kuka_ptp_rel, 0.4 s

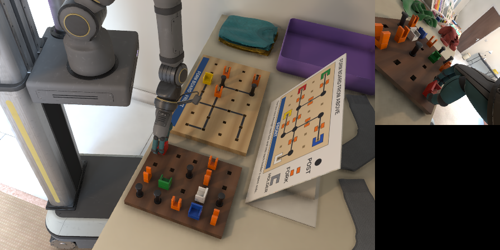R joints 5 35 -14 137 108 -30 -18, 277 -185 809, 1 0 -100, -33 -94 0, 26, tips 13 20 104, 18 59 105, 3 58 105. Torso joints 578. Base. Camera 304 -762 1573, 4 65 -76, 100 0 6

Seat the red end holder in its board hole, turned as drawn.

PTP_REL {A1 -2.23, A2 -16.64, A3 3.74, A4 6.32, A5 3.25, A6 -5.89, A7 -13.18}
GRIP(10.3)
SET_index({index_x -0.9, index_y -1.7, index_z -1.2})
SET_middle({middle_x -0.5, middle_y -2.7, middle_z -0.9})
